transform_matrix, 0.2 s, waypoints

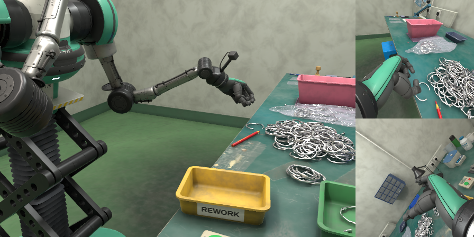R 468 -27 482, 73 69 1, 69 -73 -7, 96, tips 15 -12 123, 21 106 124, 4 106 125, -13 107 122, -28 104 102. L 564 449 71, 66 -7 -75, -12 -99 0, 9, tips 18 -29 106, 18 -64 108, 6 -43 74, -10 -40 66, -21 -39 60. Camera 786 -670 385, -40 86 -31, 91 42 0
right matrix: 0.040 0.685 0.727 0.468 -0.053 -0.725 0.686 -0.027 0.998 -0.066 0.007 0.482; gripper: 0.096; thumb: 0.015 -0.012 0.123; index: 0.021 0.106 0.124; middle: 0.004 0.106 0.125; ring: -0.013 0.107 0.122; little: -0.028 0.104 0.102
left matrix: 0.744 -0.116 0.658 0.564 -0.088 -0.993 -0.075 0.449 0.663 -0.003 -0.749 0.071; gripper: 0.009; thumb: 0.018 -0.029 0.106; index: 0.018 -0.064 0.108; middle: 0.006 -0.043 0.074; ring: -0.010 -0.040 0.066; little: -0.021 -0.039 0.060

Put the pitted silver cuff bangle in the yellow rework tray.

right matrix: 0.040 0.685 0.727 0.467 -0.053 -0.725 0.686 -0.027 0.998 -0.066 0.008 0.482
left matrix: 0.743 -0.117 0.659 0.565 -0.089 -0.993 -0.076 0.449 0.663 -0.002 -0.748 0.065; gripper: 0.010; thumb: 0.018 -0.029 0.107; index: 0.017 -0.065 0.108; ring: -0.010 -0.041 0.066
